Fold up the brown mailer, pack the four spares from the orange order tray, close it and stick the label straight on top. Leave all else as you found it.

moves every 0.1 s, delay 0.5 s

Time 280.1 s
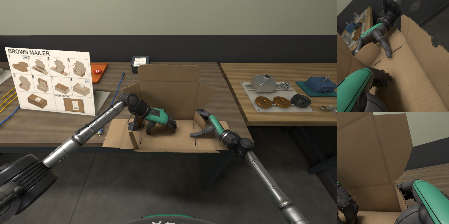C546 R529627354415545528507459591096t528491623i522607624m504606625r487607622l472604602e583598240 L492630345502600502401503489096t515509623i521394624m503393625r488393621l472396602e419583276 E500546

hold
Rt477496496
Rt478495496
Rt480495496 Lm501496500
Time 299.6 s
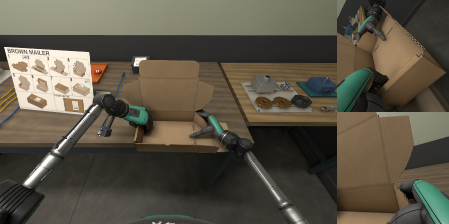C547 R528627354415546527507459591096t531489622i521595626m504606625r487607622l472604602e583598240 L470628349496597525400496497011t515465622i521439623m504439623r487436622l473434609e414588264 E500546

L500497501r501506498
Ri501497501 L500497501t503473487m500508496
Ri501497501
Ri501498501
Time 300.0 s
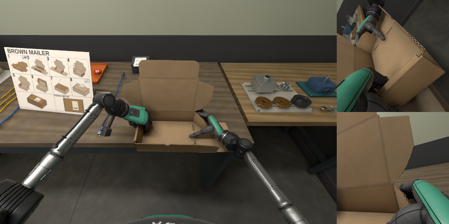C547 R528627354415546527507459591096t531489622i521595626m504606625r487607622l472604602e583598240 L469627349494596526400495497007t516463623i521441624m504440624r487440622l473439609e414588264 E500546

hold
Ri501497500
Ri501497500
Rt482497498i501498500
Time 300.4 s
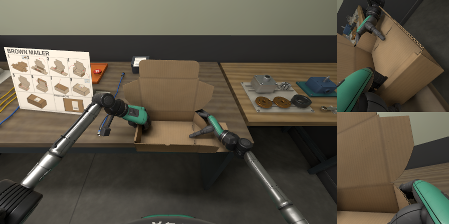C547 R528627354415546527507459591096t532489622i521596627m504606625r487607622l472604602e583598240 L468627349494597525400495497005t516462622i521442624m504441623r488441622l473440609e413588264 E500546

L500499501503500500500t502478489i499509496
Ri501499501 L500499501509501501500t501481492i499507498m500507497
L500498500515501501500t501484493i499506498m500506497r500504498e494506480
Ri501498500 L500498499518501502500t500486495i500505499
Rt481496498 L500498500518501502500t500487495i500505499
Ri501498500 L500498501518501502500t500486495i500507498m500508496l500502500
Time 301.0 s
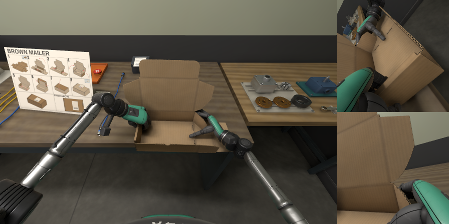C547 R528627354415546527507459591096t532489622i521597626m504606625r487607622l472604602e583598240 L468627349494597526400495497005t516462623i521442624m504441623r488441622l473440609e413588264 E500546

Ri500498501 L500499501518501502500r500503499l500503500
Rt481495497i500499501 L500499500518501502500t499486495i500506498m501508497
Rt481494497i500497501 L499500500516501501500
L499504500
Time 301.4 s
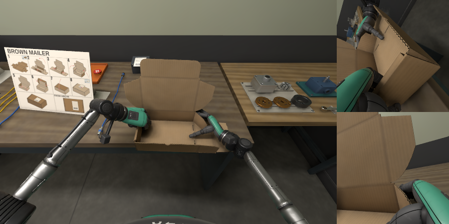C547 R528627354415546527507459591096t531489622i521599626m504606625r487607622l472604602e583598240 L468626349493590543400493498004t516461622i521442624m504441624r487441622l473440609e411590257 E500546

Rt481493497 L499509500503500500500m500508496
Ri500497500 L500513501
Rt482492496i500498500 L500513501
Rt482492496 L500514500m500508496
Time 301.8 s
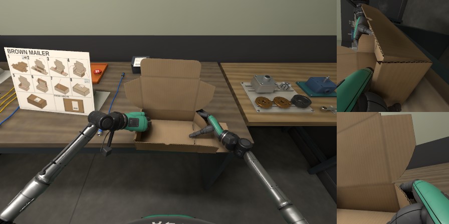C547 R527627354415546527507459591096t531489623i521600626m504606625r487607622l472604602e583598240 L469625350491576564400490498004t516462623i521442624m504442623r487442621l473442609e408591249 E500546

Rt482491496i501498501 L499515500
Ri501497501 L499515500t502484494i499506498m500503500
Rt482490495
Rt482489495i502496501
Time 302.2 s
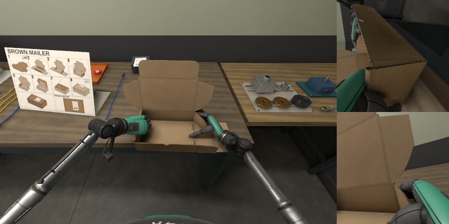C547 R527627354415546527507459591096t531489623i520598626m504606625r487607622l472604602e582598240 L469627350491571570400490497004t516462623i521442624m504443624r487443621l473443609e408592246 E500546

hold
L499516500
Rt482488495 L499520500
Rt482488494 L499522500
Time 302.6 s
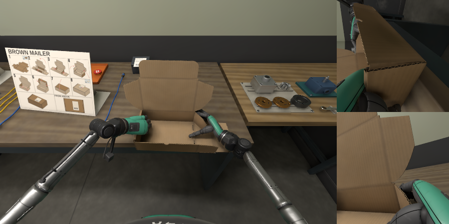C546 R527627354415546527507459591096t530489623i520599626m504606625r487607622l472604602e582598241 L468628351491571569401490497004t515462623i521443624m504443623r487443621l473443609e408592247 E500546

Rt482488494 L499522500
Rt482488494
Rt482487494 L499522500502501501500
hold
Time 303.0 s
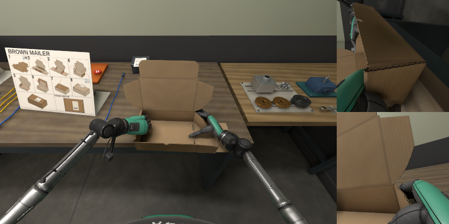C546 R527627355415546527507459591096t530489623i521598626m504606625r487607622l472604602e582598240 L469628351491571569401491497004t515462623i521443624m504443624r487443621l473443609e408592247 E500546

Rt483487494i501498500
hold
Rt483486494
Rt482486494
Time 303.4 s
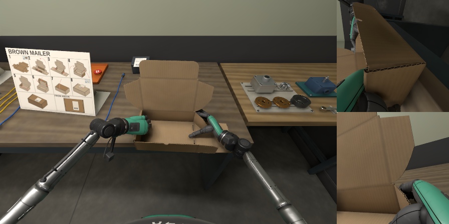C546 R527627355415545528508459591096t530488623i521597626m504606625r487607622l472604602e582599241 L469629351491572569400491497004t514462623i520443624m504443624r487443621l473443609e408592247 E500546

hold
Rt481486494
R499505499500500499500t480486493i500498501
R500498499498501499500
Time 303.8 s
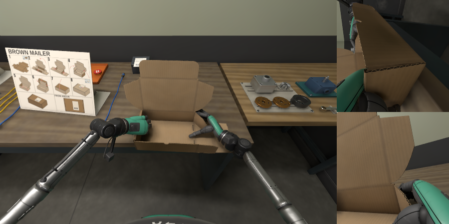C546 R527627355415545528507459591096t530488623i521596626m504606625r487607622l472604602e582599241 L469629351491572569401490497005t514463623i520443624m504443624r487443621l473443609e408592247 E500546

R506490499497502499500t479487493
R514484499495503500500t482492495
R523480499494504501500t488498498e540478498
R532480501493504501500t501508504i500504499e543472499
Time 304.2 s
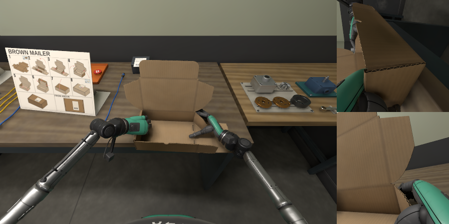C546 R527627355415546527507459591096t529487623i521596626m504606625r487607622l472604602e582598241 L469629351491572569401490497005t514463623i520443624m504443624r487443621l473443609e408592247 E500546

R539484503493504500500t507512506i500509498
R543488506493504500500t508511506i500510498
R541494509493504500500i500507498
R536498515494505500500
